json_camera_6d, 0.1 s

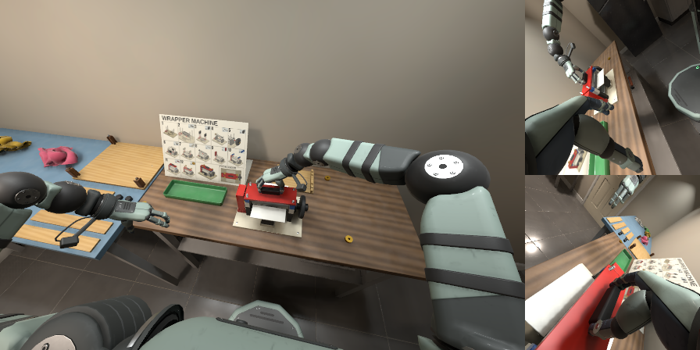R 32 58 648, 1 68 74, -98 -12 13, 64, tips 12 3 104, 20 79 105, 5 79 105, -9 36 47. L -340 155 526, -1 66 75, -97 19 -17, 81, tips 13 9 104, 20 -88 105, 5 -88 105, -8 -34 55. Base. Camera 685, 0 -66 -75
{"right": {"position": [0.032, 0.058, 0.648], "rotation": [-0.173, 0.728, -0.664, -0.985, -0.119, 0.127], "gripper": 0.064, "thumb": [0.012, 0.003, 0.104], "index": [0.020, 0.079, 0.105], "middle": [0.005, 0.079, 0.105], "ring": [-0.009, 0.036, 0.047]}, "left": {"position": [-0.340, 0.155, 0.526], "rotation": [0.254, 0.730, -0.635, -0.967, 0.186, -0.174], "gripper": 0.081, "thumb": [0.013, 0.009, 0.104], "index": [0.020, -0.088, 0.105], "middle": [0.005, -0.088, 0.105], "ring": [-0.008, -0.034, 0.055]}, "base": [0.000, 0.000, 0.000]}

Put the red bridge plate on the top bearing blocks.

{"right": {"position": [0.032, 0.060, 0.648], "rotation": [-0.177, 0.725, -0.665, -0.984, -0.127, 0.124], "gripper": 0.049, "thumb": [0.015, 0.040, 0.097], "index": [0.019, 0.058, 0.105], "middle": [0.004, 0.062, 0.103], "ring": [-0.009, 0.036, 0.047]}, "left": {"position": [-0.340, 0.155, 0.526], "rotation": [0.254, 0.730, -0.634, -0.967, 0.185, -0.174], "gripper": 0.081, "thumb": [0.013, 0.009, 0.104], "index": [0.020, -0.088, 0.105], "middle": [0.005, -0.088, 0.105], "ring": [-0.008, -0.034, 0.054]}, "base": [0.000, 0.000, 0.000]}
